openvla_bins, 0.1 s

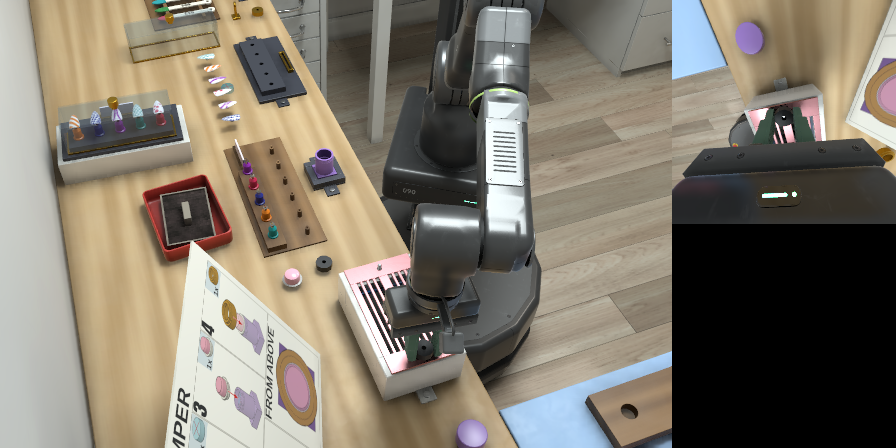R 119 167 993, -1 67 74, -98 15 -15, 25. Camera 932, 1 -67 -74

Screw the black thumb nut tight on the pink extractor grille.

128 128 128 128 131 131 94
